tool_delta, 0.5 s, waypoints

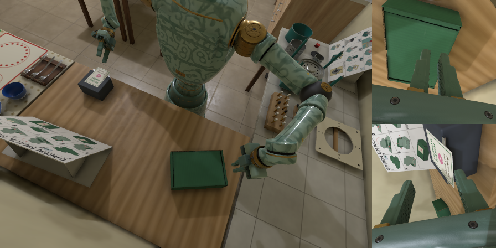R -358 709 717, -12 31 -94, 7 95 30, 55. L 264 635 147, -25 97 -1, 7 1 -100, 12. Base. Camera 1587, 10 89 45, 99 -12 0

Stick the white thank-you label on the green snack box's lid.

R495526526515488499471 L500500500 B500500500
